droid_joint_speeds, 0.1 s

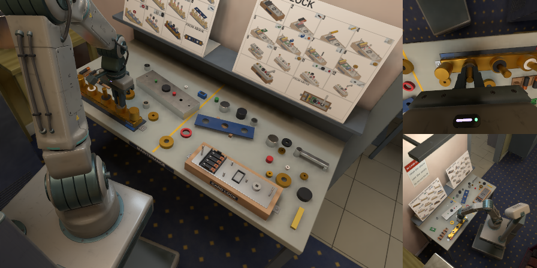R joints -38 18 -21 123 10 40 24, 435 135 72, 0 0 -100, 23 97 0, 15. Torso joints 487. Base. Camera -171 -319 745, 65 15 -75, 34 -93 11

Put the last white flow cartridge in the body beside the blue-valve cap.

[0.03, 0.07, 0.03, 0.03, 0.05, -0.09, -0.04, 1.00, -0.001, 0.000, 0.000, 0.00]
